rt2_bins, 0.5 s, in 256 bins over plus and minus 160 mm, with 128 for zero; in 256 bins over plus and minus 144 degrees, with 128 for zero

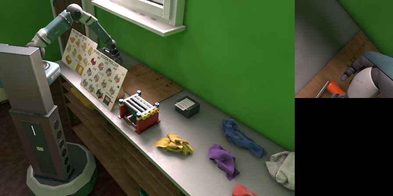R 477 -381 918, -27 13 -96, 77 -57 -29, 20, tips 15 23 124, 16 71 125, 6 44 74. Base. Camera -1137 -915 1890, 79 14 -59, 19 -98 2

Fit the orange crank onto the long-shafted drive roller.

0 127 129 106 128 128 128 202 128 128 128 128 128 128 128 128 128 128 128 128
